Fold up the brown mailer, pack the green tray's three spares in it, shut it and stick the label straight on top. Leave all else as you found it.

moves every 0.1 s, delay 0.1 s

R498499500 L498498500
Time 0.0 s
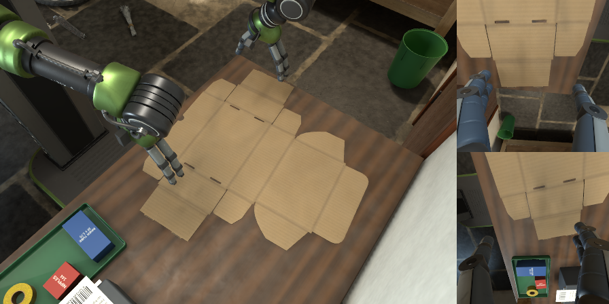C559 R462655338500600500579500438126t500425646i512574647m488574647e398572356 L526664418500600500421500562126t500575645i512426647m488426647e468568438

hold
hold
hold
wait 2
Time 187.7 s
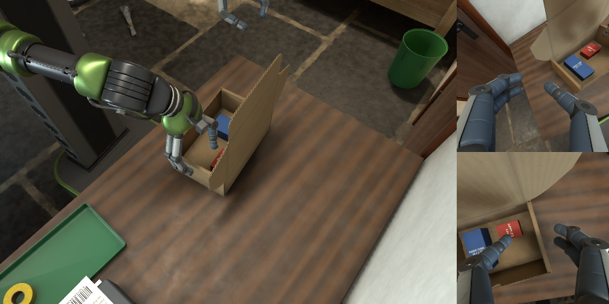C559 R485660340525592471429497429068t500457645i512542647m488542647e380596374 L517628418555564446417541463035t500527645i512475647m488474647e418596474

R442495456503525501500
R443496456503525501500
R443497456503525501500
R443500456503526501500
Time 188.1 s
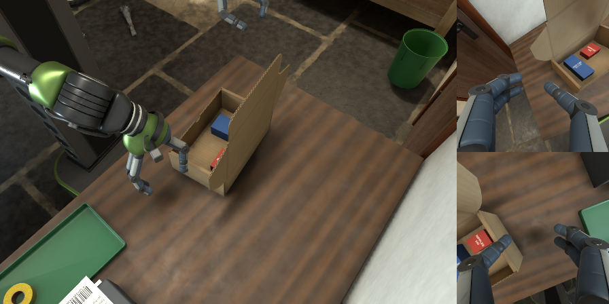C559 R468658326517594469413499450069t500457645i512542647m488542647e370596378 L517628418555564446417541463035t500527645i512475647m488474647e418596474

R442502455503526501500
R443504455503525501500
R443505455503525501500t500499500i500501500
R443507456503525501500
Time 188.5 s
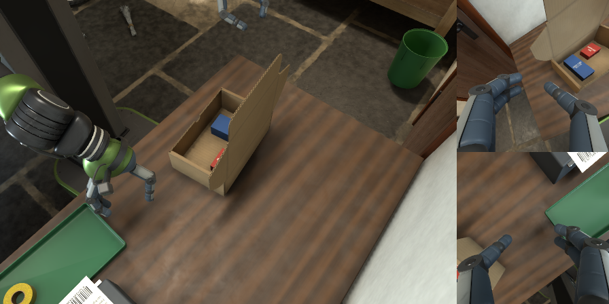C559 R450659313508595470403500475069t500457645i512542647m488542647e365596382 L517628418555564446417541463035t500527645i512475647m488474647e418596474

R443508456503525501500
R442508456503525502500
R442508455503525502500
R443508455503525502500
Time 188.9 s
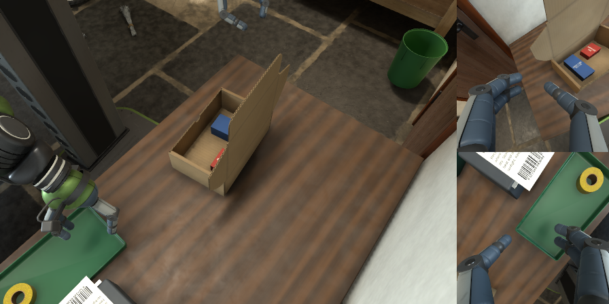C559 R432662299499596473400499501070t500456645i512543647m488542647e366596384 L517628418555564446417541463035t500527645i512475647m488474647e418596474

R443508455503525501500
R443508455503525501500
R443507455503525501500i500501500m500501500
R446507459503524502500
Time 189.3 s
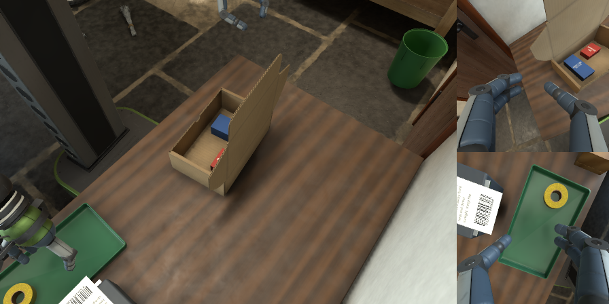C559 R415664285492597478404498528070t500456645i512543647m488542647e369596381 L517628418555564446417541463035t500527645i512475647m488474647e418596474

R451506462502522502500
R460505469502518501500
R469504477501513501500
R481502486501508501500
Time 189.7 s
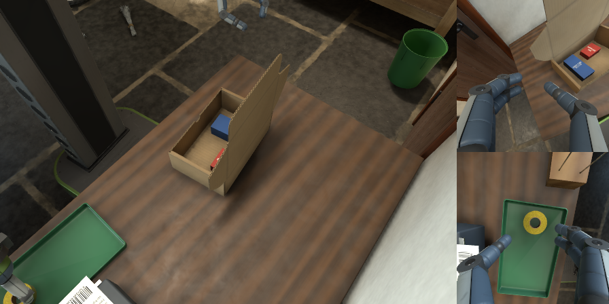C559 R400667274486598484413496548070t500456645i512543647m488543647e372596375 L517628418555564446417541463035t500527645i512475647m488474647e418596474

hold
R496499498
hold
R499499500
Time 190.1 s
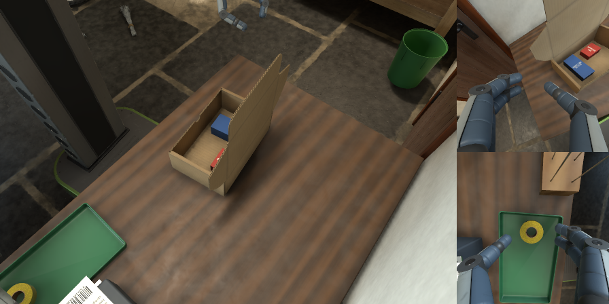C559 R397667271485598485415495553070t500456645i512543647m488543647e372596372 L517628418555564446417541463035t500527645i512475647m488474647e418596474

hold
R500501501
R500510502
R501520503
R501530504
R502536504
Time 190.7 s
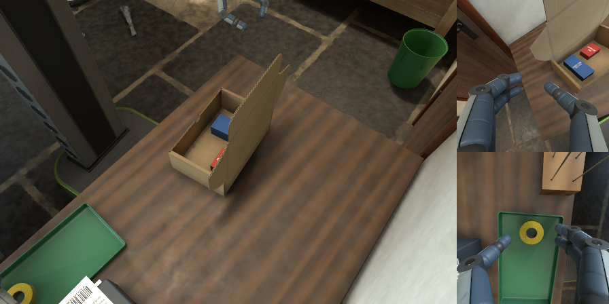C559 R397669271485598485415495553070t500456645i512543647m488543647e372596371 L517628418555564446417541463035t500527645i512475647m488474647e418596474

R501535504
R501529503
R500519502
hold
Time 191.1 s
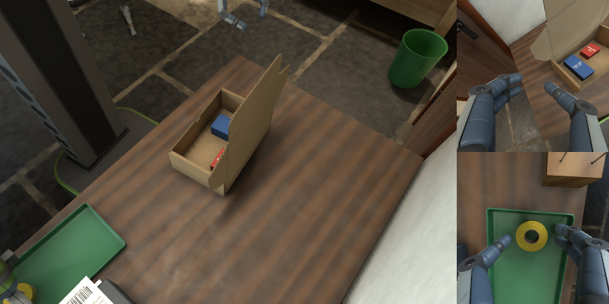C559 R397680272484598485415495553070t500456645i512543647m488543647e373596369 L517628418555564446417541463035t500527645i512475647m488474647e418596474

hold
Rt500504500i500496500m500496500
Rt500505500i500495500m500495500
Rt500505500i500495500m500495500
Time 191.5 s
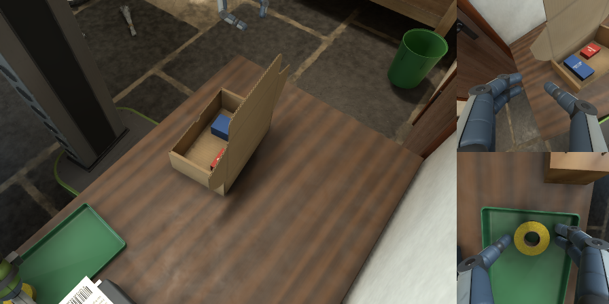C559 R397683272485598485415495553069t500457645i512543647m488543647e373596368 L517628418555564446417541463035t500527645i512475647m488474647e418596474

Rt500505500i500495500m500495500
Rt500505500i500495500m500495500
Rt500505500i500495500m500495500
Rt500505500i500495500m500495500
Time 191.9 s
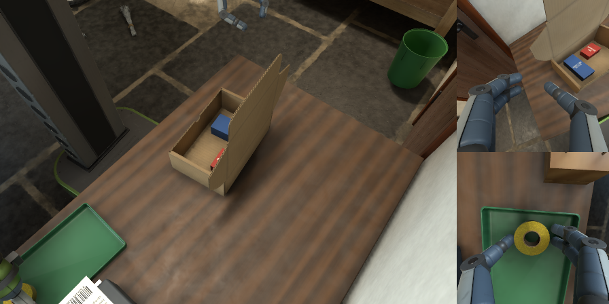C559 R397683272485598485415495553057t500463645i512536647m488536647e373596368 L517628418555564446417541463035t500527645i512475647m488474647e418596474

Rt500505500i500495500m500495500
Rt500501500i500495500m500495500
Rt500505499i500496499m500496499
Rt500511497i500493498m500493498
Rt500516496i500490497m500490497
